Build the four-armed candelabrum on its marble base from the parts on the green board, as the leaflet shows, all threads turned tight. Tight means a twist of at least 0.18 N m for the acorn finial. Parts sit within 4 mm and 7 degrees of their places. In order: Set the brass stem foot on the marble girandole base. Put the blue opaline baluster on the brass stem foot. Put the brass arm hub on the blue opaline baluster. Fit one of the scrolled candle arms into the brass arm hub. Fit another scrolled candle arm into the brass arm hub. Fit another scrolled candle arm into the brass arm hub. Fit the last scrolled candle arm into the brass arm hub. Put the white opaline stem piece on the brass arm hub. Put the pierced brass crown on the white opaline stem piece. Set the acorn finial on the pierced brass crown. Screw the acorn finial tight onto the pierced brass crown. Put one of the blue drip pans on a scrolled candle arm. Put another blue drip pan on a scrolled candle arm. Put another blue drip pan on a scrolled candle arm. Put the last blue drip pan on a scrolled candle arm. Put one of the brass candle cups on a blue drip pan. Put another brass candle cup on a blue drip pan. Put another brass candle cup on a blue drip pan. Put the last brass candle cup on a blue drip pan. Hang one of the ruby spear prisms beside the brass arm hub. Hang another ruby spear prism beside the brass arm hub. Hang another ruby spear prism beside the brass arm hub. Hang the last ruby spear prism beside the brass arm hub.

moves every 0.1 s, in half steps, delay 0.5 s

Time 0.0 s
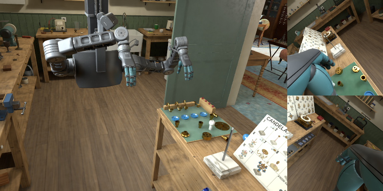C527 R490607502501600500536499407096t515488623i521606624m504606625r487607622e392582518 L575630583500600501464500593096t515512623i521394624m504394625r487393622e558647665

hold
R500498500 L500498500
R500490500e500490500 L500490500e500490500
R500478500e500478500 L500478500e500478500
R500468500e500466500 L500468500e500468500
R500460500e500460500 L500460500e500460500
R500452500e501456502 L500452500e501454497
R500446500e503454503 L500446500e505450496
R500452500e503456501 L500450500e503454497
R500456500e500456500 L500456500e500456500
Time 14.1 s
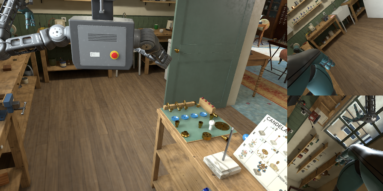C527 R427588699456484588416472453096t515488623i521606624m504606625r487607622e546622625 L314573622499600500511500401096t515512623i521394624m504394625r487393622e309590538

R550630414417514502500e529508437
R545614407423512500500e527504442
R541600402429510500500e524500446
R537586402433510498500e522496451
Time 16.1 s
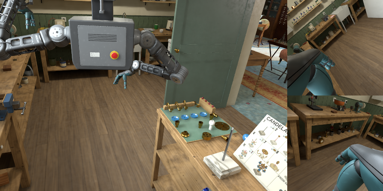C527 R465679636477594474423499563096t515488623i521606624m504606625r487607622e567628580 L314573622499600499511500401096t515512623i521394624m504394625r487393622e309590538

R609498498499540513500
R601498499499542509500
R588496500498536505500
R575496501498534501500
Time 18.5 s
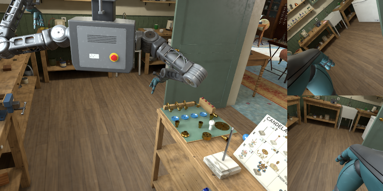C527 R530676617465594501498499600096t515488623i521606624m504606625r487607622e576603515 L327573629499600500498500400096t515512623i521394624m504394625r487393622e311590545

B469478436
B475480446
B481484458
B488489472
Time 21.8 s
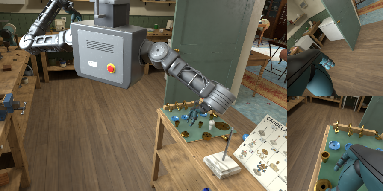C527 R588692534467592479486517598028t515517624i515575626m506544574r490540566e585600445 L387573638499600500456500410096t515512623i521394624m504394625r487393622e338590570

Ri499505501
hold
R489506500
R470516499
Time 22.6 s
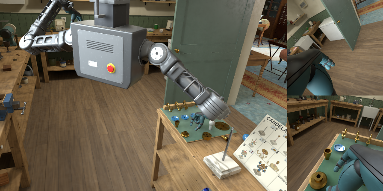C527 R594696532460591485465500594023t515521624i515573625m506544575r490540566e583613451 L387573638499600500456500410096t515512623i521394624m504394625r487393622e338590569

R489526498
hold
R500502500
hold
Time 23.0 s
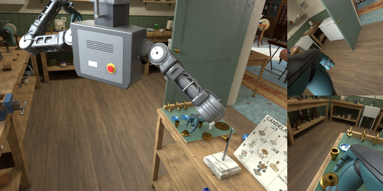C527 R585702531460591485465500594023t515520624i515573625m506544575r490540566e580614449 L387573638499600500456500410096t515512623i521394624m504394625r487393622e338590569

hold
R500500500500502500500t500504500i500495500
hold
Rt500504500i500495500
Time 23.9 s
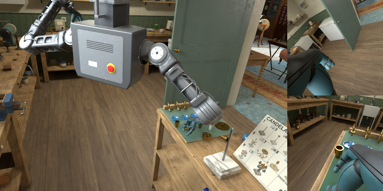C527 R583706531460591485466500594019t515523624i515570626m506544575r490540566e578617449 L387573638499600500456500410096t515512623i521394624m504394625r487393622e338590569

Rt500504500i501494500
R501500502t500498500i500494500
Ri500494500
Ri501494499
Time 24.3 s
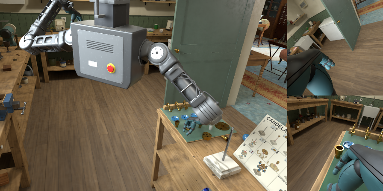C527 R583706531461591486466500594012t515527624i515564626m506544575r490540566e578617449 L387573638499600500456500410096t515512623i521394624m504394625r487393622e338590569

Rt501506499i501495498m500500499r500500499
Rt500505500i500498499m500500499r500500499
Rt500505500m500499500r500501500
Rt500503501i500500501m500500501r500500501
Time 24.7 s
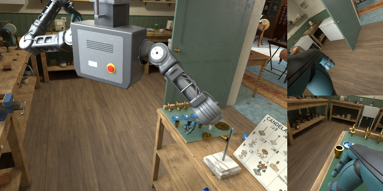C527 R583706531461591486466500594006t515530624i516557626m506544575r490540566e578617449 L387573638499600500456500410096t515512623i521394624m504394625r487393622e338590569

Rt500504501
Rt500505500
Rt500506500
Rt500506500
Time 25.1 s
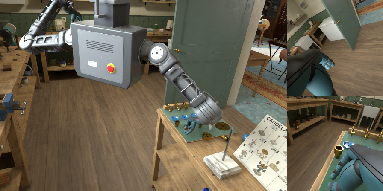C527 R583706531461591486466500594001t515531624i517550624m506544574r490540566e578617449 L387573638499600500456500410096t515512623i521394624m504394625r487393622e338590569

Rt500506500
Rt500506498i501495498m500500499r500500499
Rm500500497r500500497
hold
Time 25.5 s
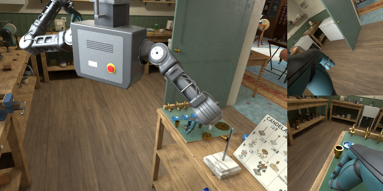C527 R583706531461591486466500594000t515535625i517551625m506544575r490540566e578617449 L387573638499600500456500410096t515512623i521394624m504394625r487393622e338590569

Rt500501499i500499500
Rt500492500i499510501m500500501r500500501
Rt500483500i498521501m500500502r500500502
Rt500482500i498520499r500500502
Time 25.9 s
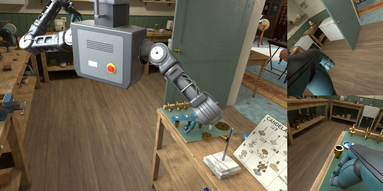C527 R583706531461591486466500594000t515540625i517552626m506544575r490540566e578617449 L387573638499600500456500410096t515512623i521394624m504394625r487393622e338590569

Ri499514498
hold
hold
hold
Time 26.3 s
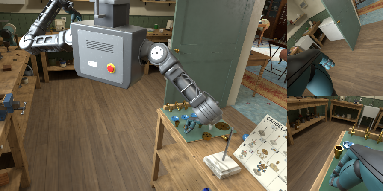C527 R583706531461591486466500594000t515538624i517553626m506544572r490540564e578617449 L387573638499600500456500410096t515512623i521394624m504394625r487393622e338590569

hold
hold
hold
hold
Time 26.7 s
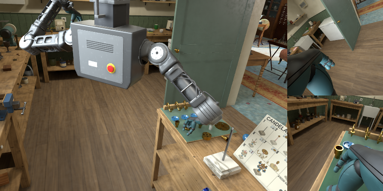C527 R583706531461591486466500594022t515521624i515573626m506544574r490540566e578617449 L387573638499600500456500410096t515512623i521394624m504394625r487393622e338590569

R507490502
R517474504
R529462508
R540460508
R538466509
R531474507e518484508
R519486503
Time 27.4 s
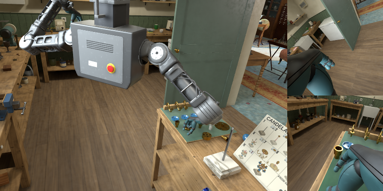C527 R584705531461591486466500594024t515520624i515573626m506544574r490540566e578617449 L387573638499600500456500410096t515512623i521394624m504394625r487393622e338590569

hold
hold
hold
hold
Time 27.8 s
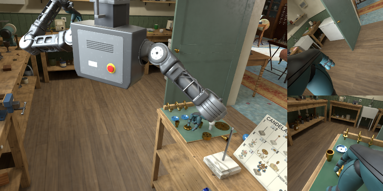C527 R591697533461591486466499594024t515520624i515574626m506544574r490540566e581614450 L387573638499600500456500410096t515512623i521394624m504394625r487393622e338590569

R509498522
R517498549
R526496572
R528496577
R524496568498500501500
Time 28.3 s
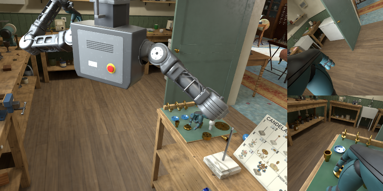C527 R592696533461591486466500594024t515520624i515574626m506544574r490540566e583612451 L387573638499600500456500410096t515512623i521394624m504394625r487393622e338590570

R520496550
R509498524
R503500507
hold
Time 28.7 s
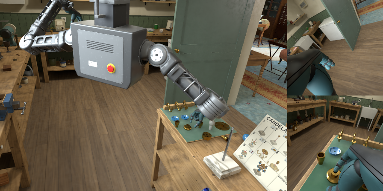C527 R595696542460591486465499594024t515520624i515574626m506544574r490540566e584616457 L387573638499600500456500410096t515512623i521394624m504394625r487393622e338590570

hold
R483514496
R467528492502498499500
R457540489
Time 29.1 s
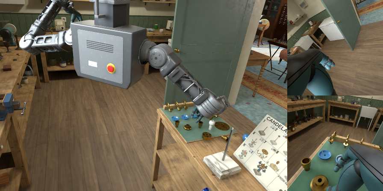C527 R599695553460590485465500594024t515520624i515574626m506544574r490540566e586621468 L387573638499600500456500410096t515512623i521394624m504394625r487393622e338590570

R463540493
R476536494
R486530497
R495518498
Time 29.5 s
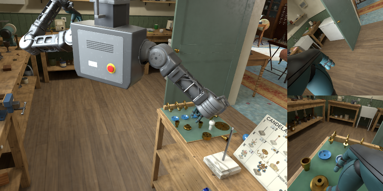C527 R598696553460591485465500594024t515520624i515574626m506544574r490540566e585621467 L387573638499600500456500410096t515512623i521394624m504394625r487393622e338590570

hold
R500500500
hold
Rt500505500i500495500
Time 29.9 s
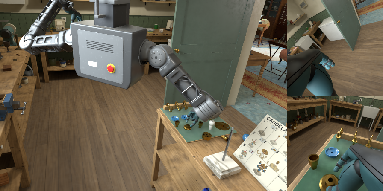C527 R591704551460591485465500593024t515520624i515574626m506544574r490540566e582624466 L387573638499600500456500410096t515512623i521394624m504394625r487393622e338590570

hold
R498500501500502500500t500505500i500494500
Rt500504500i500494500
Rt500503500i500494500
Rt500503500i500494500
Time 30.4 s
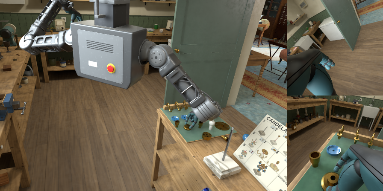C527 R590706551460591486465499594024t515520624i515574626m506544574r490540566e581625466 L387573638499600500456500410096t515512623i521394624m504394625r487393622e338590570

Rt500504500i500494500
Rt500502500i500496499
Rt501510497i502489496m500500498r500500498
Rt501517495i503482493m500500497r500500497
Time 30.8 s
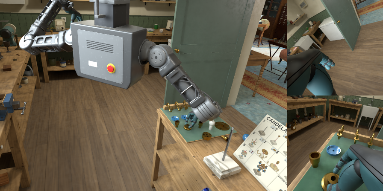C527 R590706551460591486465500594015t515526624i515567626m506544574r490540566e581625466 L387573638499600500456500410096t515512623i521394624m504394625r487393622e338590570

Rt502520494i504481493m500500497r500500497
Rt502521494i503481493m500500497r500500497
R500500500m500500497r500500497
Rt502520494m500500497r500500497
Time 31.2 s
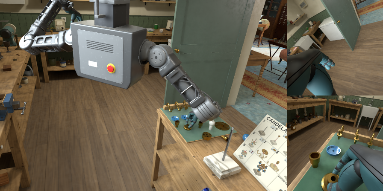C527 R590706551460591486465499594011t515527625i515563626m506544574r490540566e581625466 L387573638499600500456500410096t515512623i521394624m504394625r487393622e338590570

R500496500m500500497r500501497
R500474500
R503446492m500500497r500501497
R513424467500502500500
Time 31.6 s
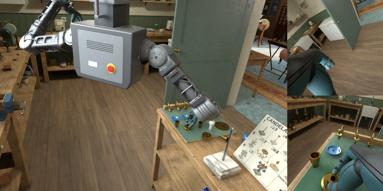C527 R590706551460591486465500594009t515528624i517562625m506544571r490540562e581625466 L387573638499600500456500410096t515512623i521394624m504394625r487393622e338590570

R522414442500504500500m500500497r500501498e523422433
R525412428500506500500
R527414425501506502500
R526414423499506503500
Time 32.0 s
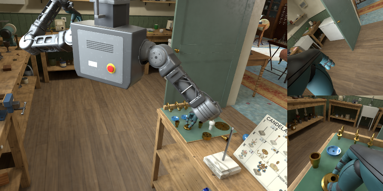C527 R589704551460591486465499594010t515528624i515562625m506544567r490541559e581624465 L387573638499600500456500410096t515512623i521394624m504394625r487393622e338590570

R526414419499506503500
R529412420501506502500e440500435
R530412417500508500500e424538448
R530412417498508501500e426550464
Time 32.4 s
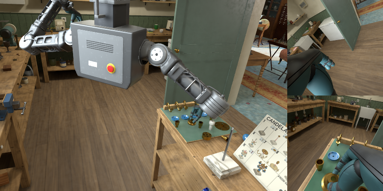C527 R594688541461591487468500595010t515528624i515562625m506544564r490542556e585610452 L387573638499600500456500410096t515512623i521394624m504394625r487393622e338590569

R532412417498506501500e443534475
R532412417499506503500
R531414415499506503500
R533422410498508501500
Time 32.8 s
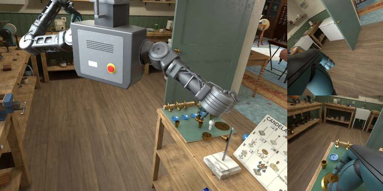C527 R599669524460591490472499596010t515528624i515562625m506544563r490542556e579601438 L387573638499600500456500410096t515512623i521394624m504394625r487393622e338590569

R536430404498508501500
R538448395499508503500
R541466390501506502500e490484487
R539490390500506500500e495482487
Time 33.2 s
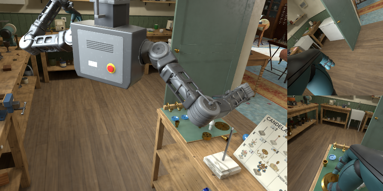C527 R606651507460591492478499597010t515528624i515562625m506544563r490542556e566608431 L387573638499600500456500410096t515512623i521394624m504394625r487393622e338590569

R537506397498506501500
R525524428
R515534462
R506528487
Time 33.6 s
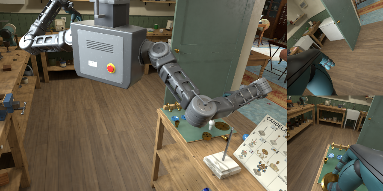C527 R613636487459591494483499599010t515528624i515562625m506544563r490542556e562605427 L387573638499600500456500410096t515512623i521394624m504394625r487393622e338590569

hold
R500502500
R500502500
hold
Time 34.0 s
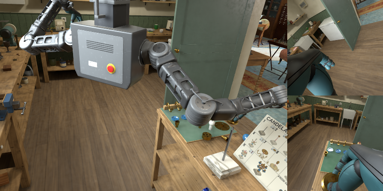C527 R620636468459591496487499599010t515528624i515562625m506544563r490542556e561603425 L387573638499600500456500410096t515512623i521394624m504394625r487393622e338590570

hold
R502500499
R506502500498500501500
R506504500
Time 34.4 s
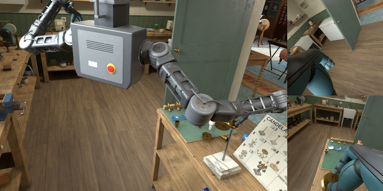C527 R620640466459591495487499599010t515528624i515562625m506544563r490542556e561603426 L387573638499600500456500410096t515512623i521394624m504394625r487393622e338590570

R504506499
R499510498
R500510500
R501510502
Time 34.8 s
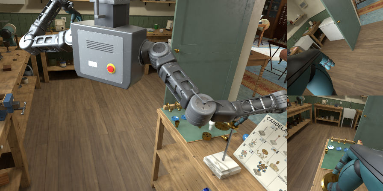C527 R621640466458591495487500599010t515528624i515562625m506544563r490542556e561603426 L387573638499600500456500410096t515512623i521394624m504394625r487393622e338590570

R500510500
R500510500
R500510500
R500508500
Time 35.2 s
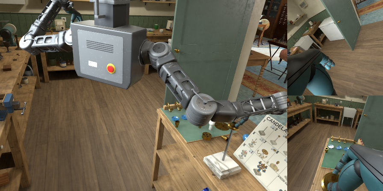C527 R621642466458591494487500599010t515528624i515562625m506544563r490542556e562603426 L387573638499600500456500410096t515512623i521394624m504394625r487393622e338590570

R500508500
R502510499
R502510499
R500508500
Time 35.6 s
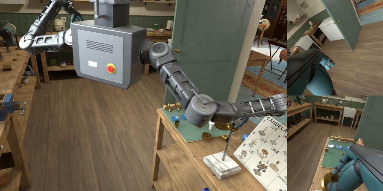C527 R621644466458591494487500599010t515528624i515562625m506544563r490542556e562604426 L387573638499600500456500410096t515512623i521394624m504394625r487393622e338590570

hold
hold
hold
R500526500
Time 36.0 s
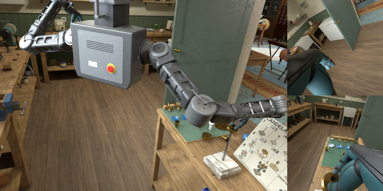C527 R621646466458591494487500599010t515528624i515562625m506544563r490542556e562605427 L387573638499600500456500410096t515512623i521394624m504394625r487393622e338590570

R500554500e501506504
R500572500
R502574499
R501578502
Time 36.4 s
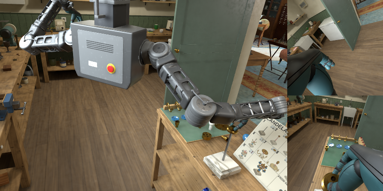C527 R621647466458591494487500599010t515528624i515562625m506544563r490542556e562605427 L387573638499600500456500410096t515512623i521394624m504394625r487393622e338590570

R500580500
R500580500
R500578500
R501578502
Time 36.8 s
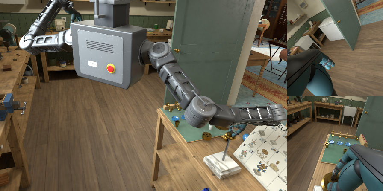C527 R621658466458590494487500599009t515528624i515562625m506544563r490542556e562606428 L387573638499600500456500410096t515512623i521394624m504394625r487393622e338590570

R503576501
R500566500e512514521
R500554500
R502538499
